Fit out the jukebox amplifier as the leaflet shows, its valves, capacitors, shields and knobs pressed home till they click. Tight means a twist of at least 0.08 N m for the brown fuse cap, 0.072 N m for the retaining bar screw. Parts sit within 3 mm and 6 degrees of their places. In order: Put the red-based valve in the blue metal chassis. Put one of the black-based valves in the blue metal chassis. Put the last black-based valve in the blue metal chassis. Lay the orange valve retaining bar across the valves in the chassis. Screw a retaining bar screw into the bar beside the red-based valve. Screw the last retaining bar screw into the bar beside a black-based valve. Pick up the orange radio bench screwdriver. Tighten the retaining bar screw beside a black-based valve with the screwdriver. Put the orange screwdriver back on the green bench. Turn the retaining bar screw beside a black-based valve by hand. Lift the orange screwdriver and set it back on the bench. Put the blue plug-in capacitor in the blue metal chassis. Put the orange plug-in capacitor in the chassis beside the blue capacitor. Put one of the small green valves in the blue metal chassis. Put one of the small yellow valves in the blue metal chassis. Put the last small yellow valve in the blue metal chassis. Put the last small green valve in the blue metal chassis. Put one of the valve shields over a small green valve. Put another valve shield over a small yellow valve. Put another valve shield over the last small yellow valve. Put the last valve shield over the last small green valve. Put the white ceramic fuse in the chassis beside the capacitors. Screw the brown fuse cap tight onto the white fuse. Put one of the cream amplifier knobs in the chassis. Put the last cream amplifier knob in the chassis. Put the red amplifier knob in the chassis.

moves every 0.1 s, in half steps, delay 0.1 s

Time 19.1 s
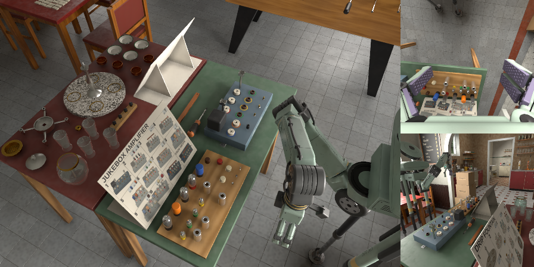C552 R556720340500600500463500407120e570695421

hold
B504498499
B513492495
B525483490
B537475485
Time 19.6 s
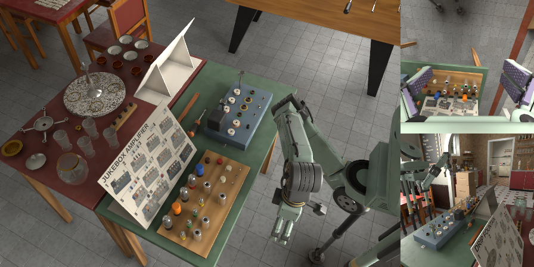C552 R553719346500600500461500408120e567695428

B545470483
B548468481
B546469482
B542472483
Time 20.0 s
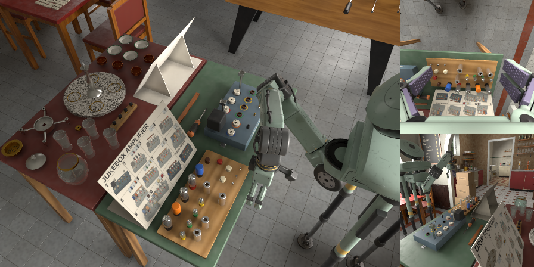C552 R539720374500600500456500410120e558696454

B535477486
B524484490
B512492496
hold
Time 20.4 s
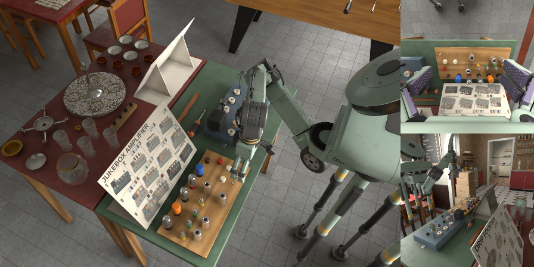C552 R532720390500600500453500412120e554696469

hold
hold
hold
hold
hold
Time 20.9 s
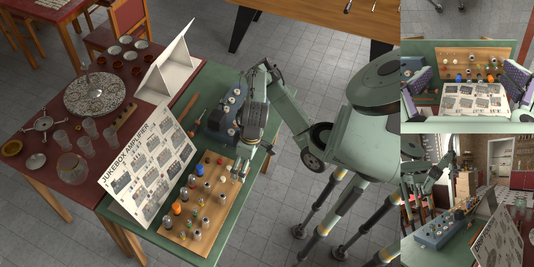C552 R532720389500600500454500411120e554695469

R488514505500486500460
R473534513500468500460
R448562523500446500460
R425584531500426500460e467576522
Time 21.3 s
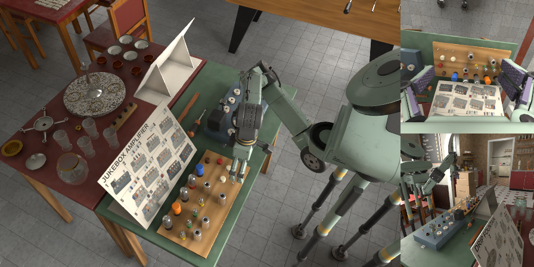C552 R526727392500600500476500403107e548705471

R408596538500416500460e496550530
R399598546499412502460e507534527
R393598548499410502460e504534522
R391600548499410502466e492544514
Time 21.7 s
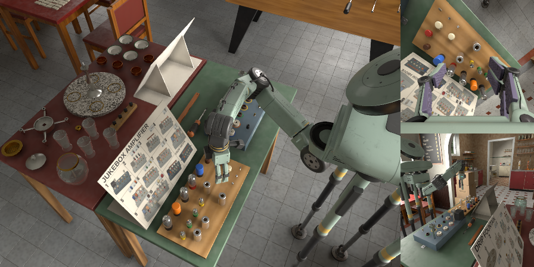C552 R505749402501600500541499409070e547715476

R407590542499414502500e490538507
R421582536501418504500e488540505
R445558526501436504500e489536503
R466534515499458502500
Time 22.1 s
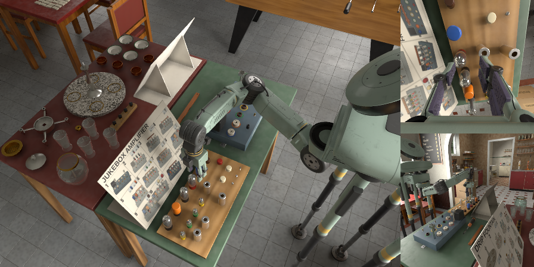C552 R488766409501600500584499446046e544724477

R484514506499480502500
hold
R500500500
hold
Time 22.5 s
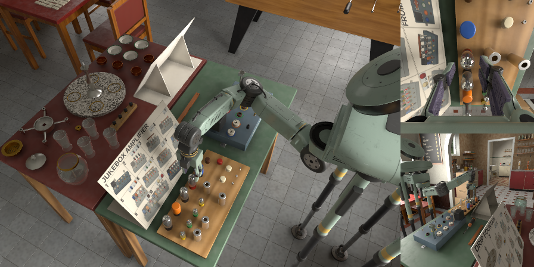C552 R486768410501600500589500454046e543726477

R500502500
R500518500
R500536500
R498548499
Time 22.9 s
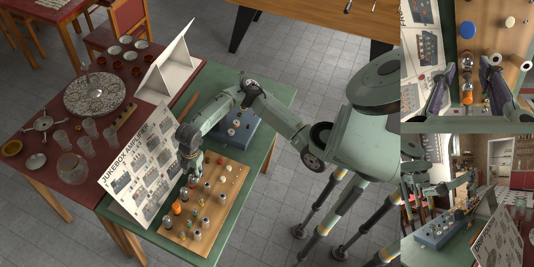C552 R486772410500600500588500453046e543728478

R499548498499500502500
R501538498e504514507
R500522500500500500473
R500512500
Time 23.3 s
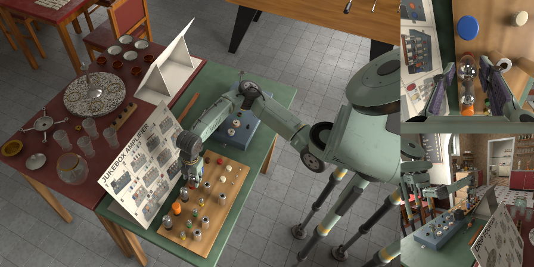C552 R486780410500600500589500453045e543732478

hold
R500502500
hold
hold
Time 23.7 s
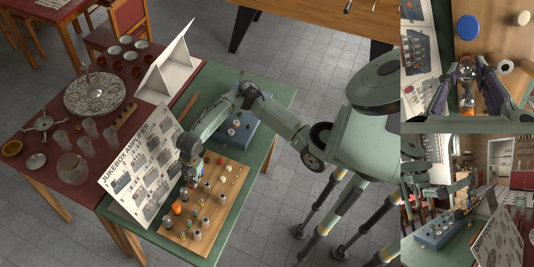C552 R486781410500600500589500453032e543732478

R500484500
R499464502
R501436502
R506414510e510448494
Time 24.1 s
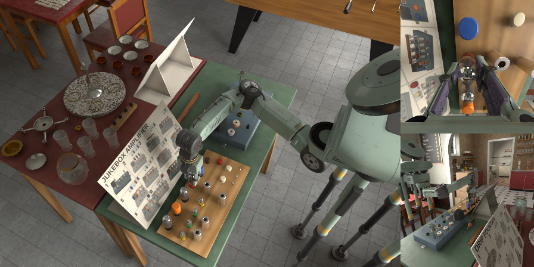C552 R486773410500600500589500453031e543729478

R513402535e537420508
R526402563e557428525
R538402592e571454541
R547404613e578470547
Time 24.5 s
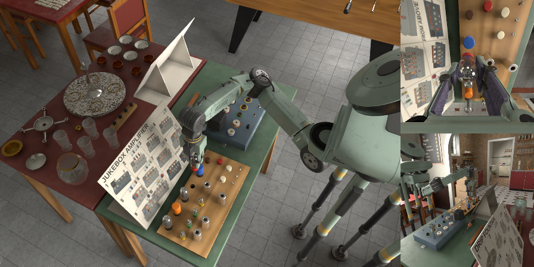C552 R491751423499600500589501453031e555715483

R550412624e582478546
R551424627e587478539
R551450629e598472534
R551474629e596486534
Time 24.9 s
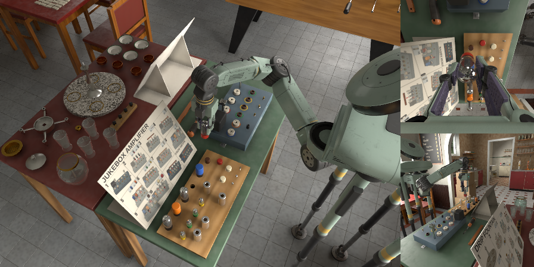C552 R502735450499600499589500454031e575710492

R551492629e591500532
R552500631e593496524
R553500629e584502518
R550500624e576498509
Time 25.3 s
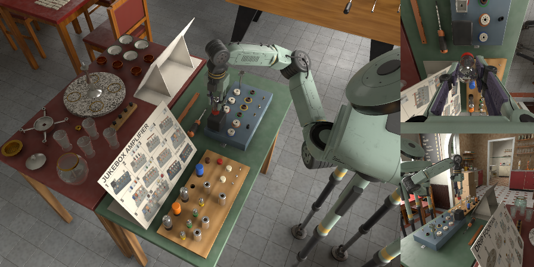C552 R514734478500600499589500454031e594710498

R547502626e570492503
R546502617e557500504
R538518594e541518510
R526540568e530528513
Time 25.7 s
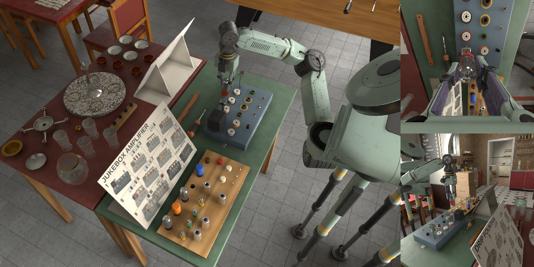C552 R524735502500600499589500454031e607711499

R512568539e531520507
R504588516e530516504
R501592502e527526508
R500580500e518534511
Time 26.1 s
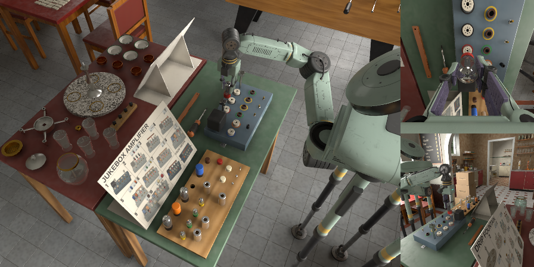C552 R526753508500600500589500454031e612716501

R500556500
R500534500
R501516498
hold
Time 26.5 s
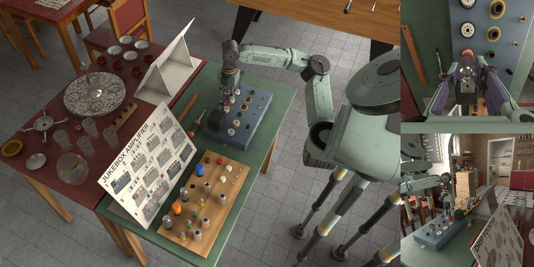C552 R526762508500600500589500454031e614720502

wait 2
R500504500
R500508500
R498512499
R499512498
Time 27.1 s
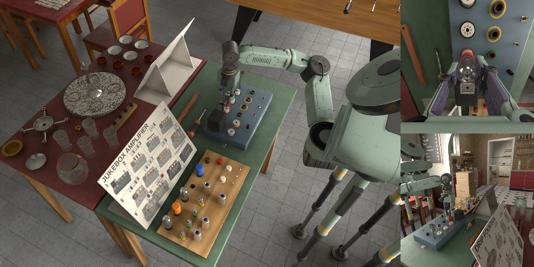C552 R526763508500600500589500453031e614721502

R501512498
R500510500
R500510500
R500510500
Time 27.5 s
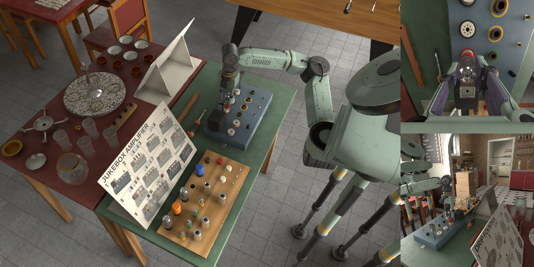C552 R526765507500600500589500453031e614723503

R500512500
R500512500
R500510500
R500510500e504498499
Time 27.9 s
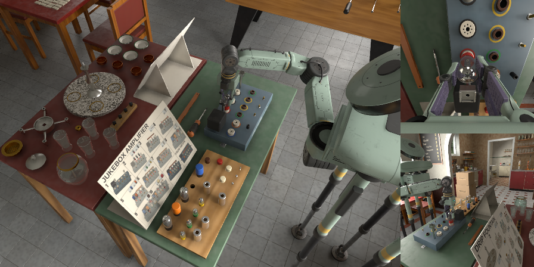C552 R526768507500600500589500453031e614724503

R500512500
R500516500
R500522500
R500526500
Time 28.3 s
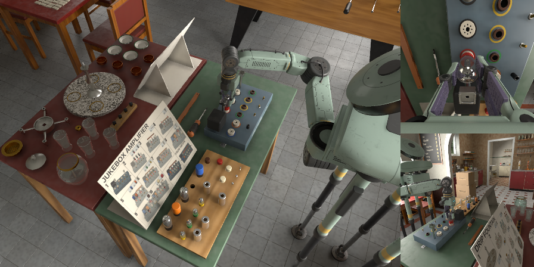C552 R526768507500600500588501453031e615723503

R499530502
R499500502500500500500
hold
hold
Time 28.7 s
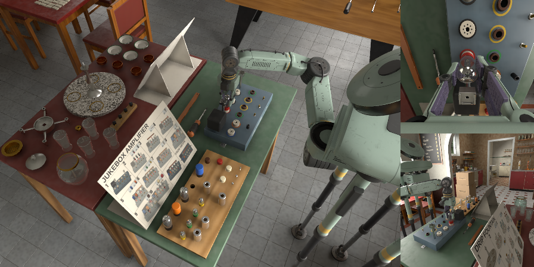C552 R526768507500600500588500453031e615724503

hold
hold
hold
R500498500500500500512
hold
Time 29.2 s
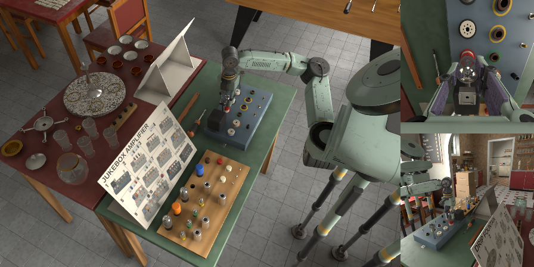C552 R526768507500600500588500453031e615724503

hold
hold
hold
hold
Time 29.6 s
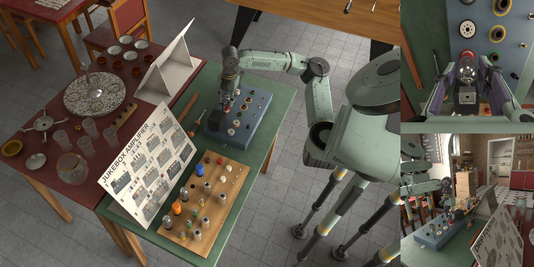C552 R526768507500600500588500453043e615724503

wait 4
R500502500
hold
hold
hold
R500482500
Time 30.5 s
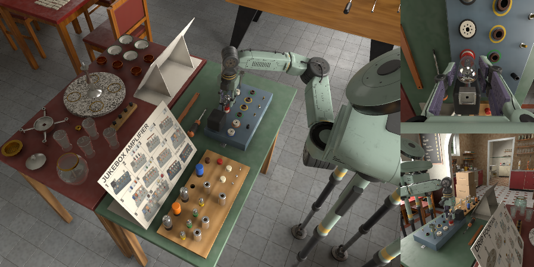C552 R526768507500600500588500453043e615724503

R499458498
R496432486e488462490
R489420472e481452486
R476436439e468456487
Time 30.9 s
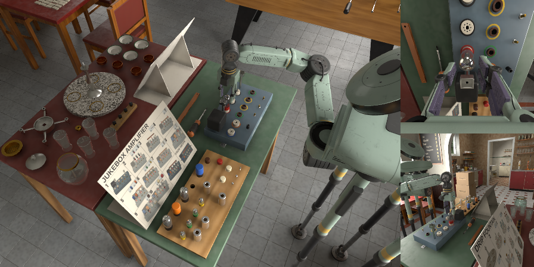C552 R525755504499600500588501453043e612717501

R461468410500500500503e457470490
R453490389e446476491
R448502377e436482490
R448512375e429484488
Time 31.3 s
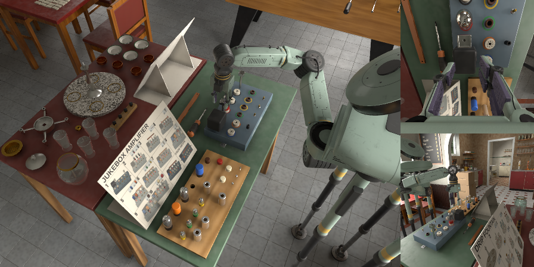C552 R515751482500600501588501453046e601711499

R447520373e421486484
R447526373e417488478
R448530375e411498477
R448534375e398524477
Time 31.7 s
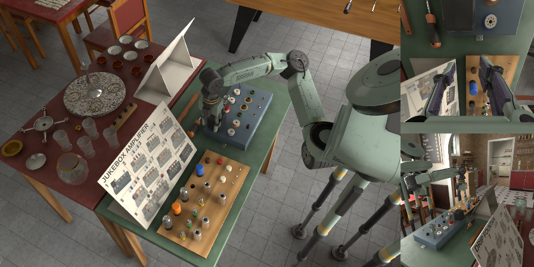C552 R503756454500600501588501453046e583708494

R447536373
R447534373
R447530373e400502442
R448526375e405498431
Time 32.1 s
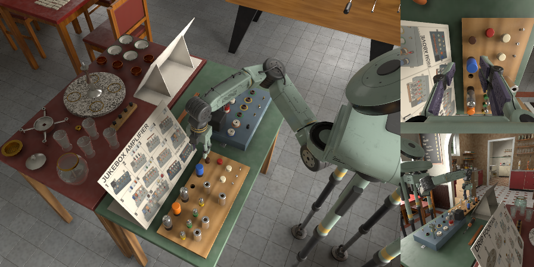C552 R492764426500600501588500453046e559712485

R448520377
R450516384e408532428
R458512401e425532435
R469510427e449516446
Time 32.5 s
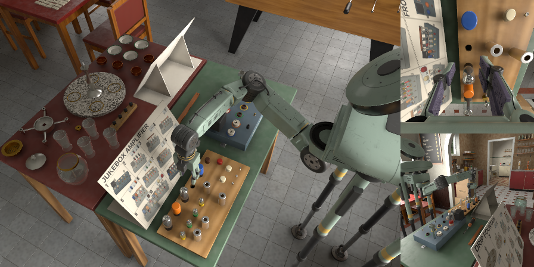C552 R481767401500600501588500453046e540716469

R482506455e474502466
R491502481
hold
hold
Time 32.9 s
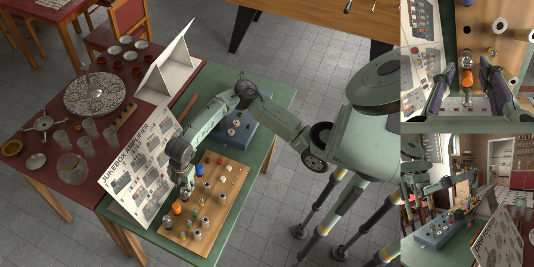C552 R479768395500600501588500453046e536716464

hold
R498518501
R498538501
R500550500
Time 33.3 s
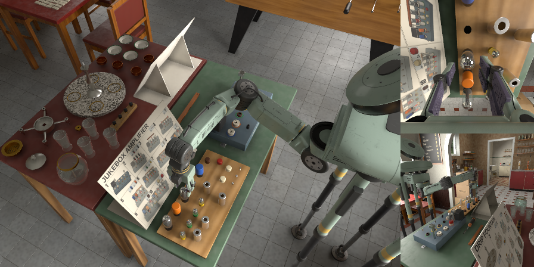C552 R478772395500600500588501453046e536718465

R499548502
R500536500
R500522500500500500473e499506502
R500512500e501500502
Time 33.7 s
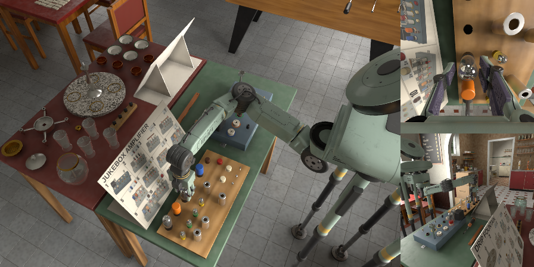C552 R478780395500600500588501453046e535722465

R500506500e501500502
R500502500
hold
hold
